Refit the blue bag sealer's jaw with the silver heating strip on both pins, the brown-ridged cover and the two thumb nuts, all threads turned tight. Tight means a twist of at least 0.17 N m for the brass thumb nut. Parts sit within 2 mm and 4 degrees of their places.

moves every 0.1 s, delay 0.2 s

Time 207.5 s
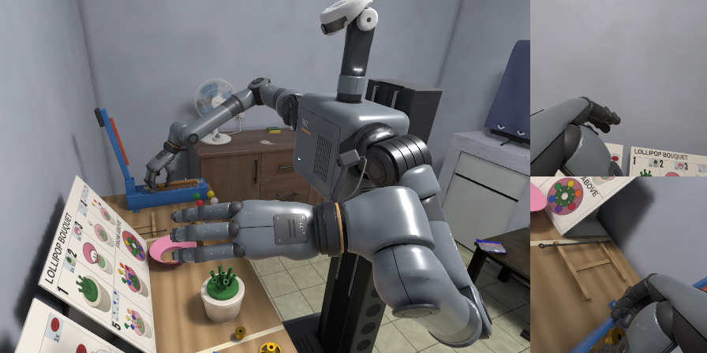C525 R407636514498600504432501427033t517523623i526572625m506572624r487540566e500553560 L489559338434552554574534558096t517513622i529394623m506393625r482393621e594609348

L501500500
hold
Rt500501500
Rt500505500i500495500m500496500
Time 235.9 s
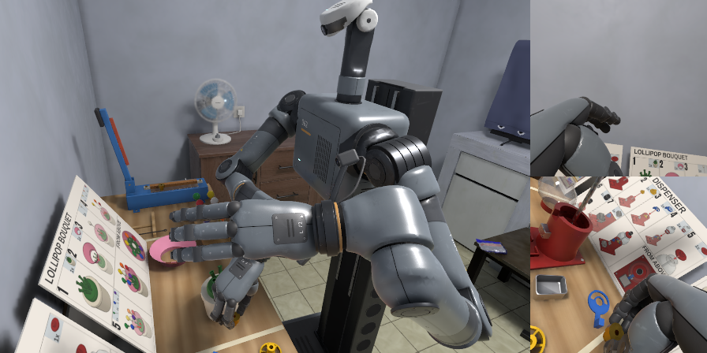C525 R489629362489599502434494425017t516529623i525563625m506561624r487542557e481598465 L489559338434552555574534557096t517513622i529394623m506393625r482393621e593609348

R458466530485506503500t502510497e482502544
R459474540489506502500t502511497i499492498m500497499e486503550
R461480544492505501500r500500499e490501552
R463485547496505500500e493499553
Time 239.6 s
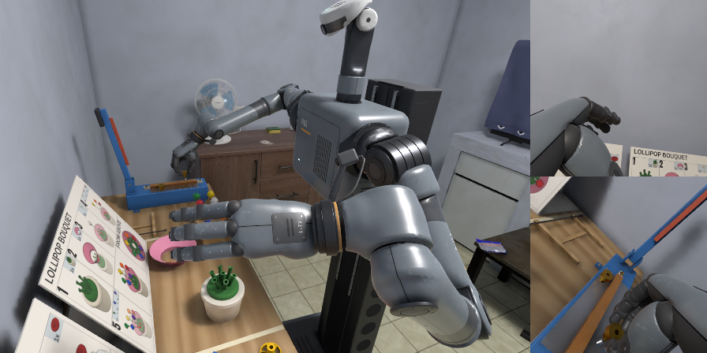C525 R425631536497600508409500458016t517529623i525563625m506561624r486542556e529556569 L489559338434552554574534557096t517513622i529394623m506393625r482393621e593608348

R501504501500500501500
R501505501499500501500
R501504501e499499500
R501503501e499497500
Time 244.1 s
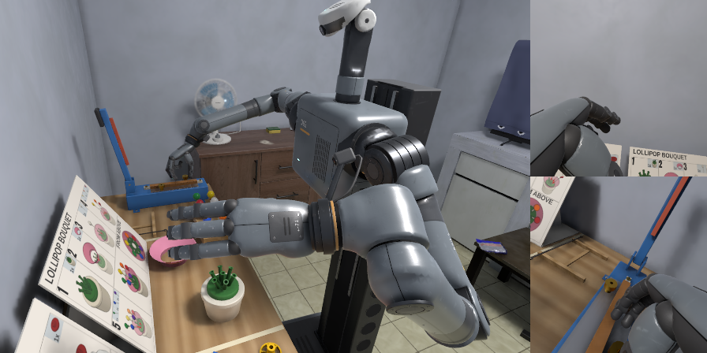C525 R429634530509597478409499459035t516520623i526572624m506572624r487541566e528558568 L489559338434552555574534557096t517513622i529394623m506393625r482393621e593609348

R495508528t499500500e500511499
R490510533e496509499 L497500502
R492512534m500491499
R493510532m500492499 L499499504
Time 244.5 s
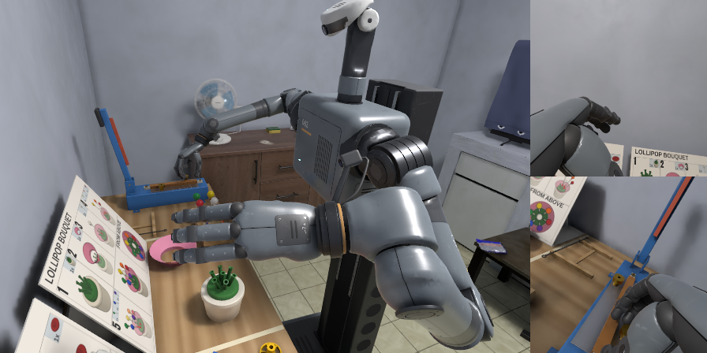C525 R429635537508597478409498458037t517522623i526572624m506580626r487541566e530562568 L489559337434552554574534558096t517513622i529394623m506393625r482393621e594609348

R482507508i499490500m500498500
R470499478i499492500m500501500
R480492458i500498500e476487497 L500501498
R502489456i500501500e496479501 L500501496
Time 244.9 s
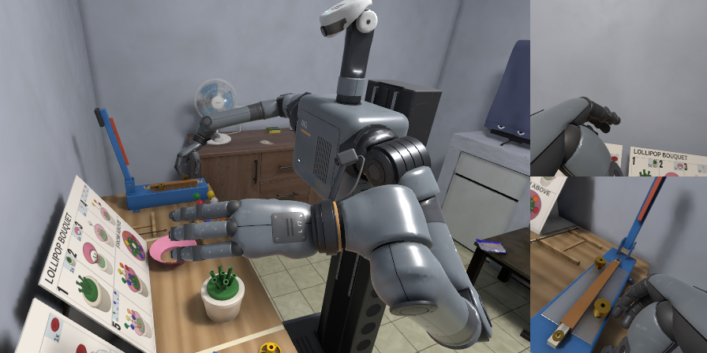C525 R421637543509597477409498459033t517522623i526571625m506571625r487541566e523564567 L488559339434552555575534557096t517513622i529394623m506393625r482393621e593609348

R526492472e518482505 L503500498
R536494490t510511500e532492506
R527499510e529501504 L503500498
R511503520t501502500e516507501
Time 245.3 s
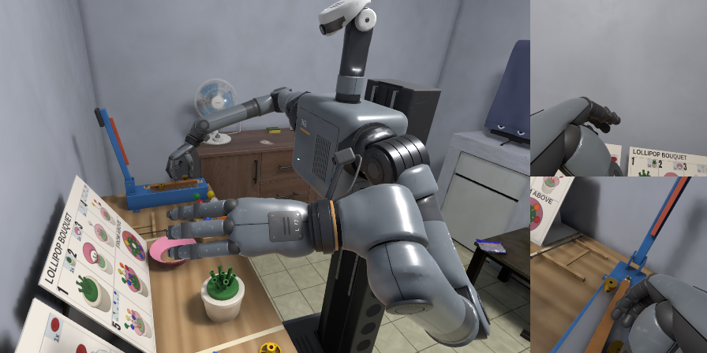C525 R426634531509597478409499458037t515519624i526572625m506572625r487541566e528558568 L488559338434552555575534557096t517513622i529394623m506393625r482393621e593609348

R498507525t499500500e502510499 L498500501
R493509529t499499500e498508499 L496500502
R493511529m500492499
R493510526m500492499 L499499503
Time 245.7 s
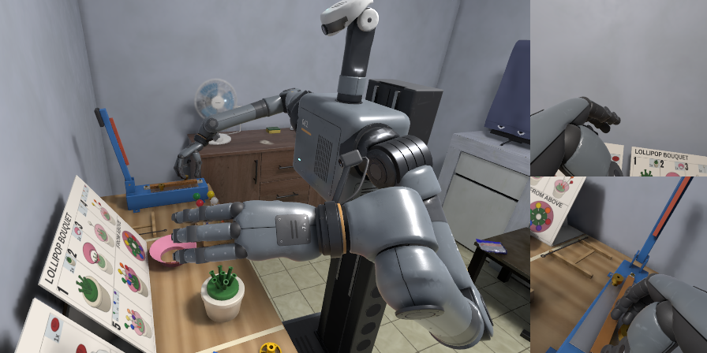C525 R429634537508597478409498458037t517522623i526572625m506579626r487541566e530561568 L489559337434552554574534558096t517513622i529394623m506393625r482393621e594608349

R483508506i499492499m500498499
R472502481i499490499
R481493465m500501500e479485498
R504490462i500500501 L501501497
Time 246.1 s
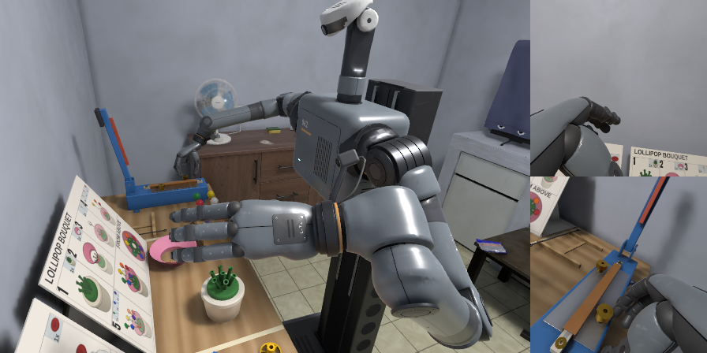C525 R421637541509597477409498459033t517522623i526571624m506571624r487541566e523564567 L488559339434552554574534557096t517513622i529394623m506393625r482393621e593609348

R526492474i500502500
R533494490t508510500i500502500 L504499498
R525500510t503505500
R510504521t501501500
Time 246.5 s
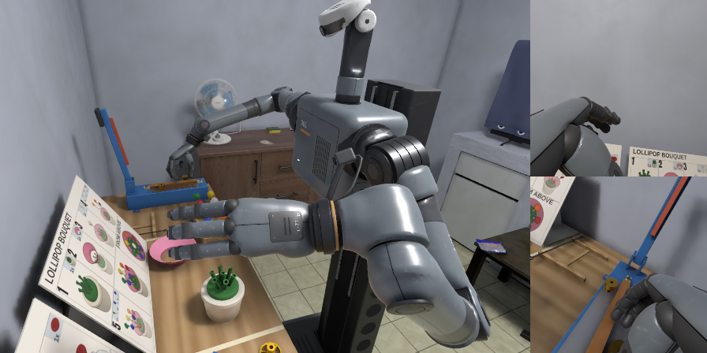C525 R428634531508597478409499459035t516520623i526572625m506572624r487541566e528558568 L489559338434552555574534557096t517513622i529394623m506393625r482393621e593609348

R498507524t499500500
R494509527e496506499 L498501502
R497509519m500493499
R501506511m500492499 L499499503
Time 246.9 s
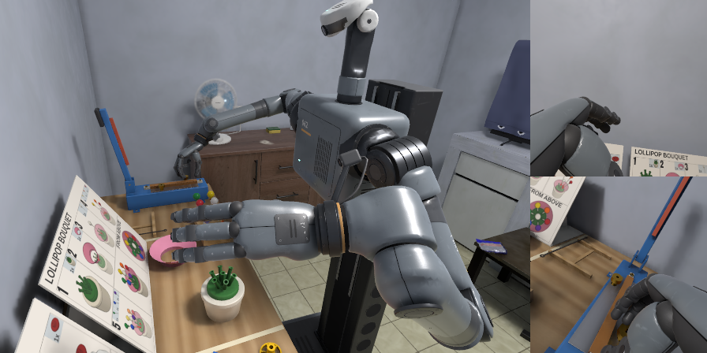C525 R429635538508597477409497458037t517522623i526573625m506578625r487541566e530561568 L489559337434552554574534558096t517513622i529394623m506393625r482393621e594609348

Ri500496500m500495499
hold
Ri499492499
Ri499492499m500498500
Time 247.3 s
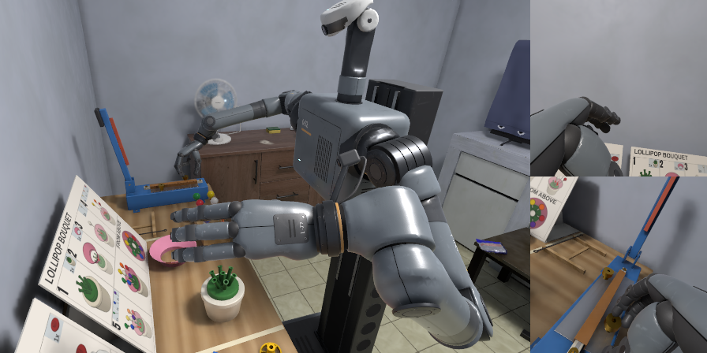C525 R428634541507597477409497458036t517522623i526577625m506571624r487541566e530562568 L489559338434552555574534558096t517513622i529394623m506393625r482393621e593609348

R500509510i499491499m500499500 L500499501
R496511518i499490499
R484510507i499489499m500501500
R471508488m500502500
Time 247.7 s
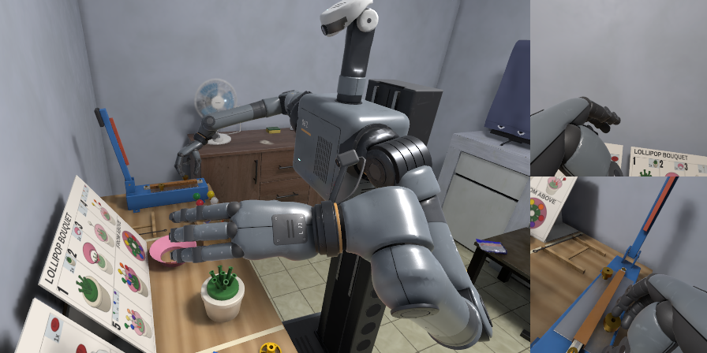C525 R428634542507597477409496458035t517522623i526576625m506570624r487541566e529563568 L489559337434552555574534557096t517513622i529394623m506393625r482393621e593609348

R478499469i499492499e476488497
R500491463i500502500e494479501
R523491472i500505501m500501500
R535493485t509507500i501506501 L504500497
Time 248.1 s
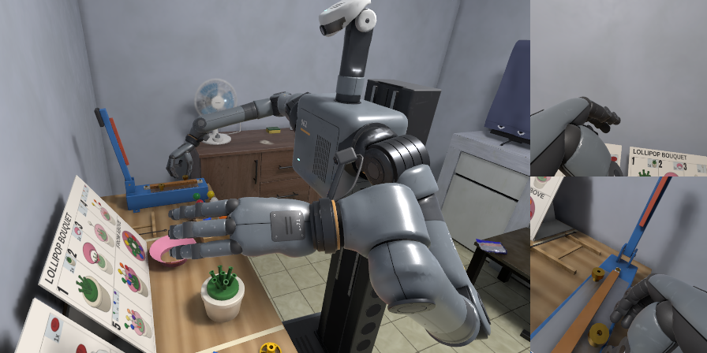C525 R419636537509597478409499459034t512518623i525566624m506571624r487541566e522560567 L487559339434552554575534557096t517513622i529394623m506393625r482393621e593609348

R527497505t507507500 L503500497
R514503518t502502500
R500507524 L498500503
R493509527t499499500m500498500e497506499
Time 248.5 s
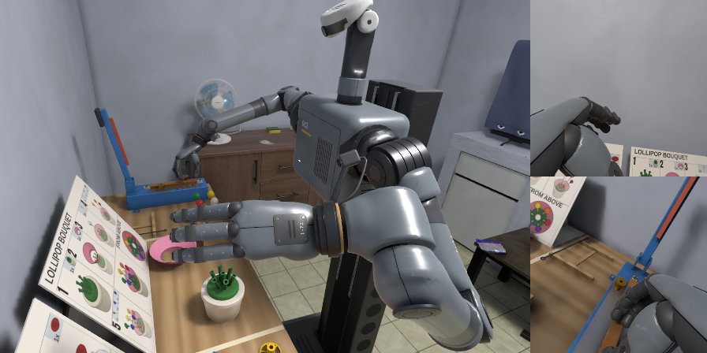C525 R431634533508597478409498459033t518522623i526572625m506572624r487541566e531559569 L489559337434552555574534557096t517513622i529394623m506393625r482393621e593609348

R493513531m500495500 L498500502
R494515530 L497499504
R483511514m500495500 L497499504
R471509489i500495500m500499500
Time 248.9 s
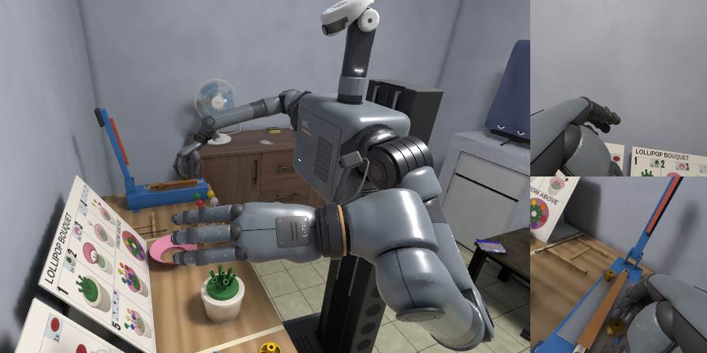C525 R428634541507597477410496458036t517522623i526575625m506573625r487541566e529563568 L489559337434552554574534558096t517513622i529394623m506393625r482393621e594609348

R476497468501501499500i500495499m500501500e475487497
R498490461i500499500e490479500 L500501497
R516493476505499502500
R519498496509497505500t508508500i500501500 L505500498
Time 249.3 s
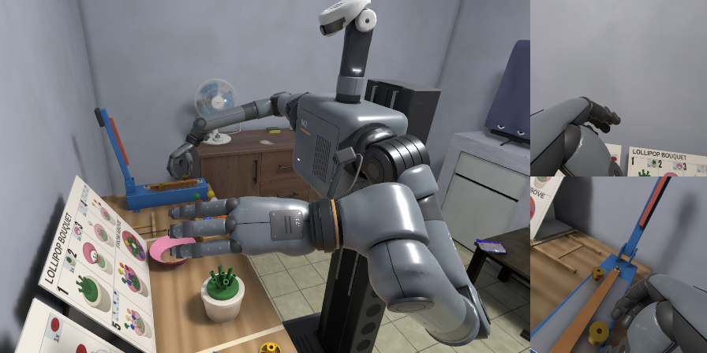C525 R420636535509597478409499459041t510514623i526571624m506572624r487541566e521559567 L487559339434552555575534557096t517513622i529394623m506393625r482393621e593608348

R510503509514497507500t505509500 L502500498
R502505509515497507500t501503500
R499504505510497505500t499500500e501494500
Rt499499500e503502501 L499500501
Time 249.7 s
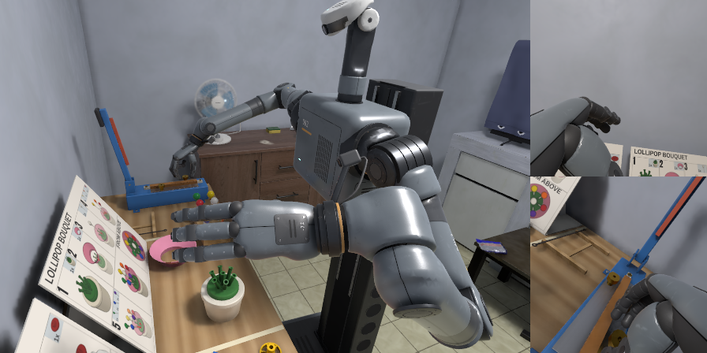C525 R425636536502600493411499455033t518522624i526572624m506572624r487541566e525552568 L489559338434552555574534557096t517513622i529394623m506393625r482393621e594608348

R501499502501500500500
hold
hold
L499500500
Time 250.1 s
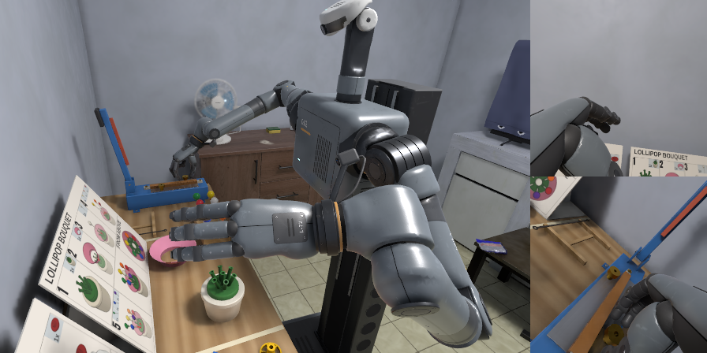C525 R425636537500600500411500453033t517522624i526572624m506572624r487541566e525553568 L489559338434552554574534557096t517513622i529394623m506393625r482393621e594608348

hold
Rt500504500i500496500m500496500
Rt500505500m500495500
Rt500505500i500496500m500495500
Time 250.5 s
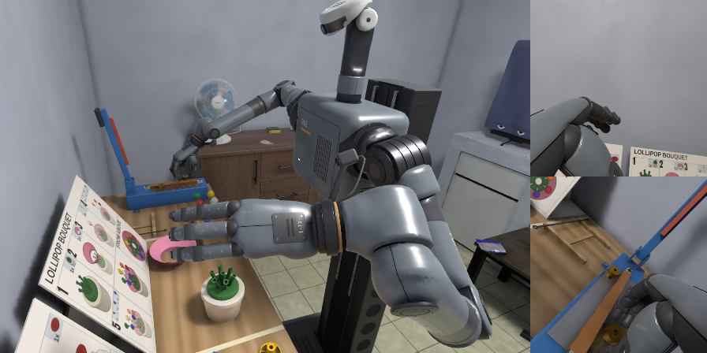C525 R425636537500600500411500454032t517523624i526571624m506571624r487541566e525553568 L489559338434552554574534557096t517513622i529394623m506393625r482393621e594608348

Rt500504500i500496500m500495500
Rt500504500i500496500m500495500
Rt500504500i500496500m500495500
Rt500499500i500501500m500495500
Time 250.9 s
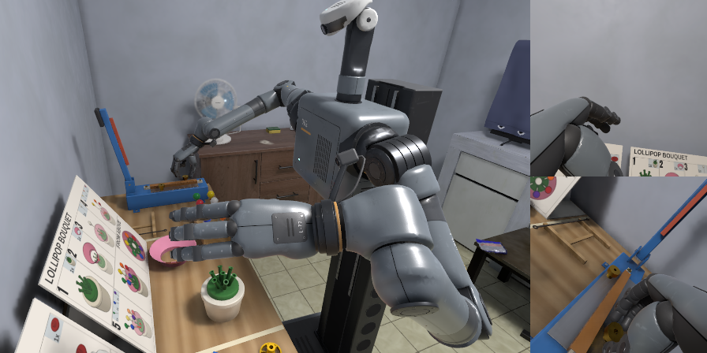C525 R425636537500600500411500454021t517528624i525566625m506564625r487541566e526553568 L489559338434552554574534557096t517513622i529394623m506393625r482393621e593608348

Ri500501500m500495500
Rt500504499i500498499m500499499
Rt501515496i499492498m500495497r500500498
Rt501518495i499491498m500494497r500500497
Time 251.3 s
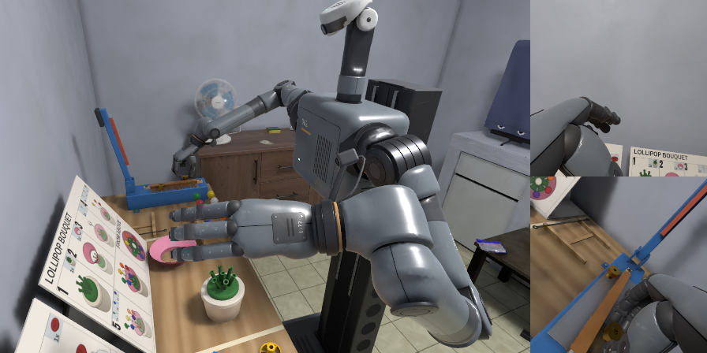C525 R425636537500600500411500454019t517528624i525566625m506560625r487541566e526553568 L488559338434552554574534557096t517513622i529394623m506393625r482393621e593608348

R500500500t502517495i499491498m500493497
R500500500500503500500t502519494i499490497m500492496r500500497
R499500500500511500500t502521493i499489497m500491496r500500497
R499500500500518500500t502522493i499488497m500491496
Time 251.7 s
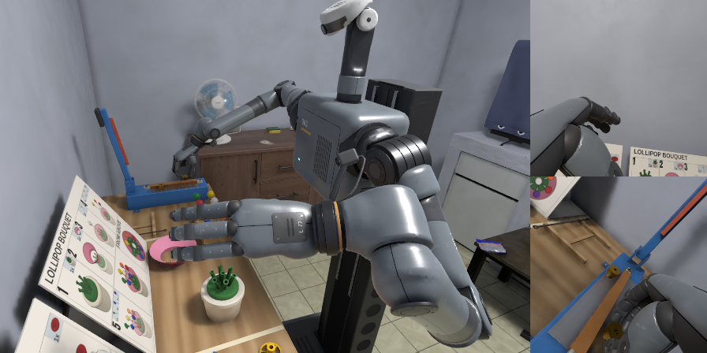C525 R425636537500600500411500455015t517530623i525564624m506560624r487541563e526553568 L489559338434552554574534557096t517513622i529394623m506393625r482393621e593608348

R499500500500520500500t503524492i499488496m500491496r500500497
R499500500500521500500i499488496
R499500500500521500500t506521493i499490497m500492497r500501497
R499500500500517501500t507523492i499489496
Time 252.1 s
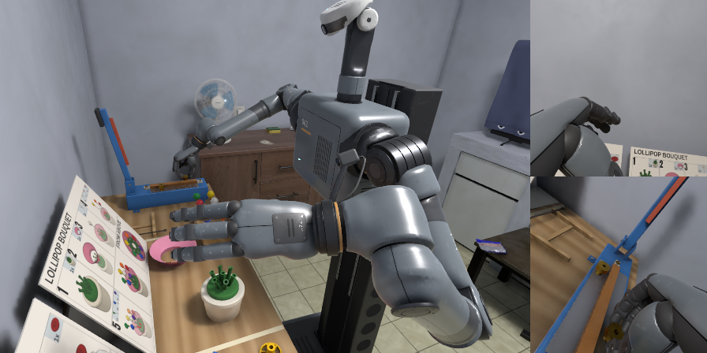C525 R425636537500600500402500482014t514531623i525563624m506559623r487541559e529559568 L489559338434552555574534557096t517513622i529394623m506393625r482393621e593608348

R499500500500509501500t508526491i499488496m500490496r500501498
R500500499500503500500t508528489i499487495m500490495r500501499
Rt508530488i499486495r500501499
Ri499485495m500492496
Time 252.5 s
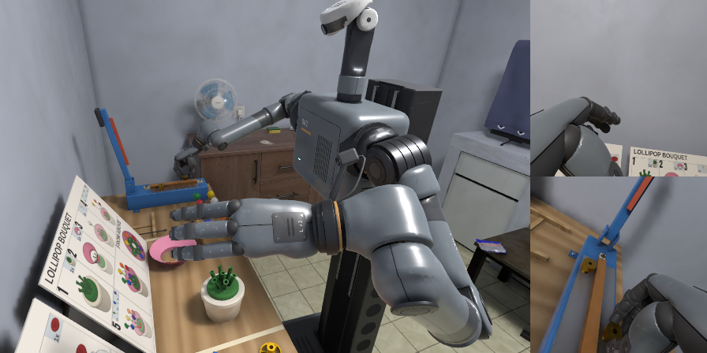C525 R425636538500600500400500498011t514532623i525563624m506556623r487542557e532565568 L489559338434552555574534557096t517513622i529394623m506393625r482393621e593608348

R499499498500502500500t509529488
R498499497500508500500
R497499495500513500500
R497498496500515500500
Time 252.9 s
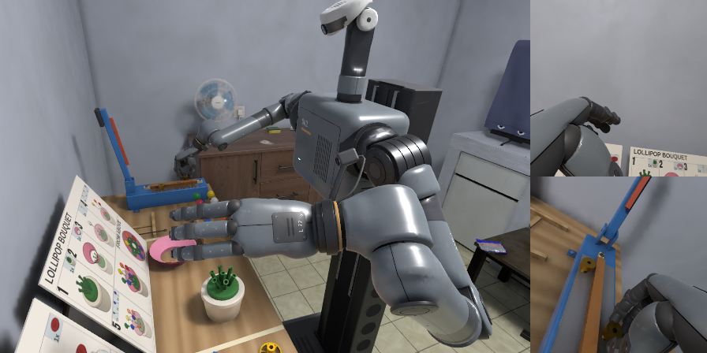C525 R425636538500600500400500503011t514532623i525564624m506556622r486543556e532566568 L489559338434552555574534557096t517513622i529394623m506393625r482393621e593608348

R497498496500514500500
Rt512529488i499485494m500494497 L500501498
hold
hold
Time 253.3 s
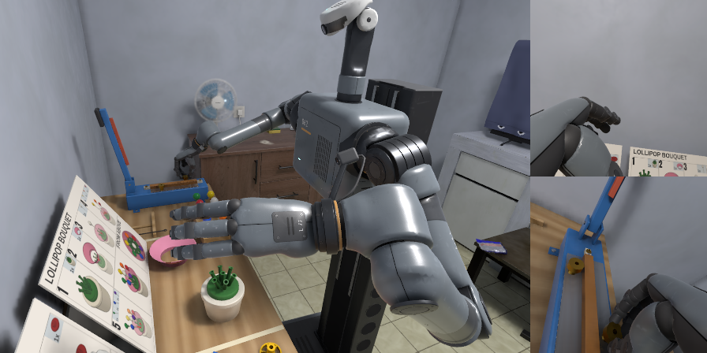C525 R425636537500600501402500521011t511532623i525563624m506556622r486543556e531571567 L489559338434552554574534557096t517513622i529394623m506393625r482393621e593608348

Rt514530487
R498498496499504501500
R498498496499514501500e494507498
R498498496500518500500
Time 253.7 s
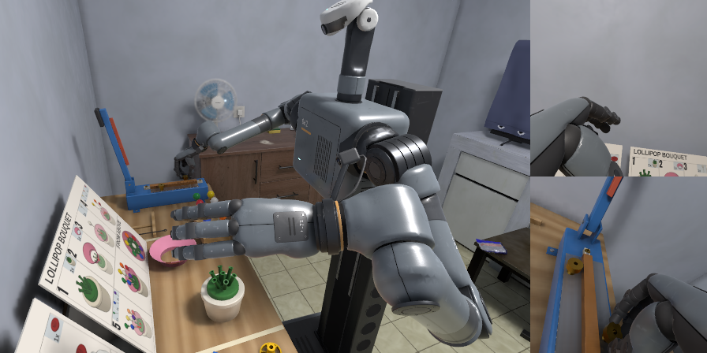C525 R425636537500600500403500523011t512532623i525563624m506556622r486543556e531571567 L489559338434552554574534557096t517513622i529394623m506393625r482393621e594608348

R497498496500512500500t515530487i499484494
R497498497 L498501499
hold
Rt516530487m500494498
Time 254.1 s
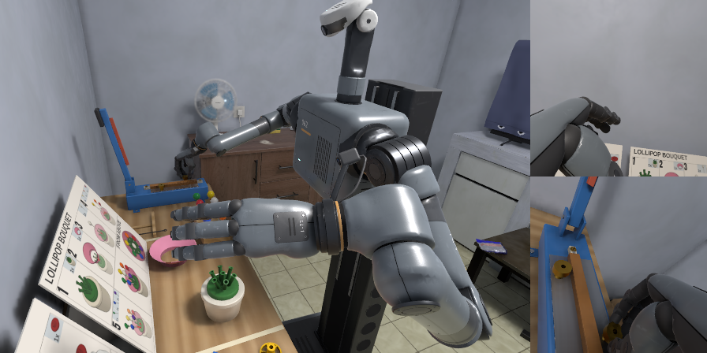C525 R425636537500600500408500539011t512532623i525563624m506556623r486543556e529574566 L489559338434552554574534557096t517513622i529394623m506393625r482393621e593609348

Rt511519494i499490497m500496499
R498499498t502503500i500498500m500499500
R499499498t500499500i500501500m500501500
Rt500499500i500502500m500502500
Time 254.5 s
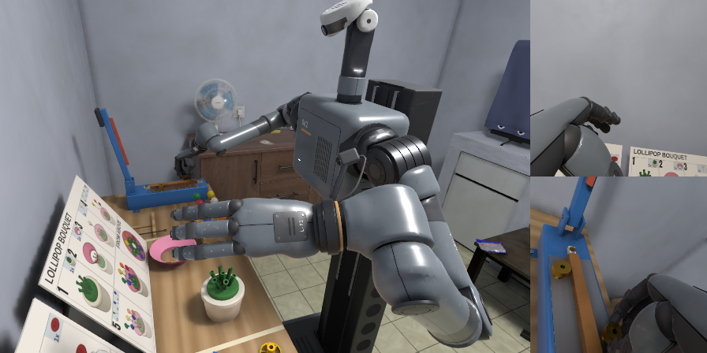C525 R425636537500600500408500539012t512531623i525563624m506556623r486543556e530574566 L489559338434552554574534557096t517513622i529394623m506393625r482393621e593609348

Rt501499499m500503499
Rt501499500i500503500m500503500
R499499498t503493500i501507500m500510500r500499503
R500496499t505487500i501513500m500517501r500499505
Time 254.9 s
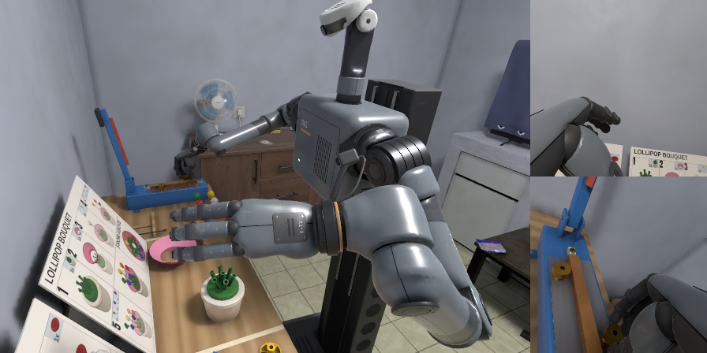C525 R425636537500600500408500540018t511528623i525566624m506559623r486543556e530574566 L489559338434552554574534557096t517513622i529394623m506393625r482393621e594609348

R500493499t506481499i502517500m500524500r500499505
R501490500t504480500i502518501m500520501r500499506
R501486501501499500500t501486500i501515500m500515500r500499505 L500499501
R500483502503497502500t500493501i501508500m500507501r500499504
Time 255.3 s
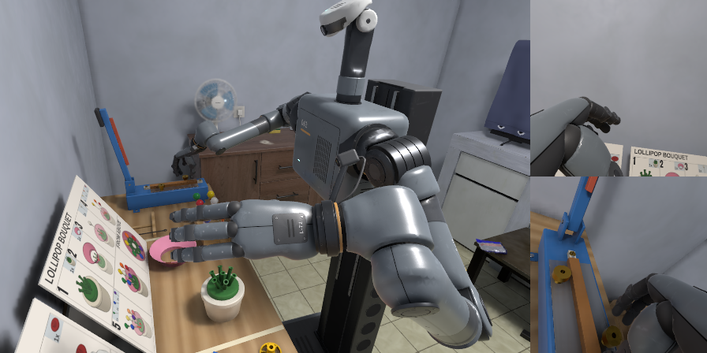C525 R425633537500600500408500539057t517510623i527584625m506583624r487541562e530573566 L489559338434552554574534558096t517513622i529394623m506393625r482393621e594609348

R498482504505493506500i500501500
R495484506507489510500 L500500499
R493483510510487513500
R490476515512485515500t500501500e519496501
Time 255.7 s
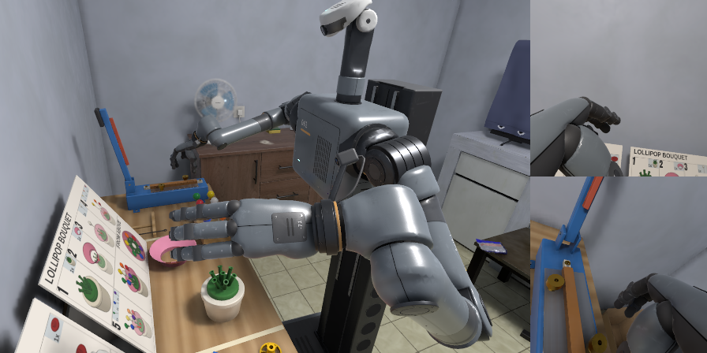C525 R424626539491599507405490530071t517503624i528590625m506590625r487540566e534571567 L488559338434552555574534557096t517513622i529394623m506393625r482393621e593609348

R489469518512484515500
R488465519511484515500
R488465517510486514500
R489469515509488512500
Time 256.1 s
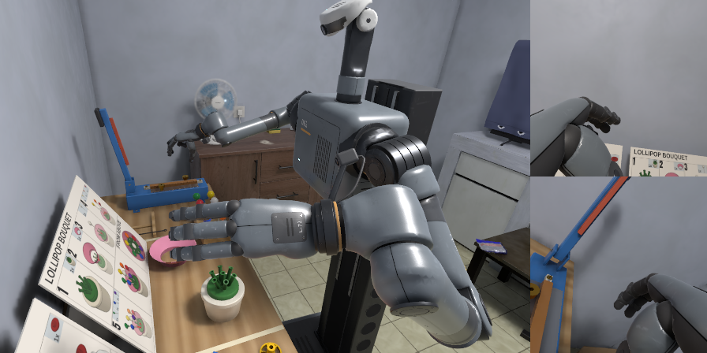C525 R418613546468593519406466504070t517504624i527590625m506590625r487540566e542570567 L488559338434552555574534557096t517513622i529394623m506393625r482393621e593608348

R490476513508490510500
R493484510506492508500
R495490506504494506500
R498496503
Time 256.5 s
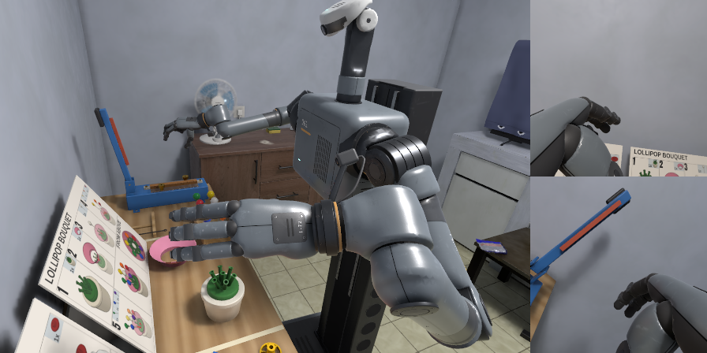C525 R414602552451584524413453485070t517504624i527590625m506590625r487540566e546569567 L488559338434552555574534557096t517513622i529394623m506393625r482393621e593608348

hold
R500500500500500501500
hold
hold
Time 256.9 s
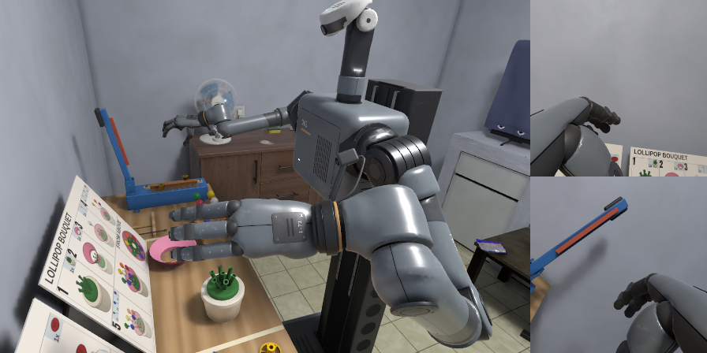C525 R413601553448582524415451482070t517504624i527590625m506590625r487540566e546570566 L488559338434552555574534557096t517513622i529394623m506393625r482393621e593608348

hold
hold
hold
hold
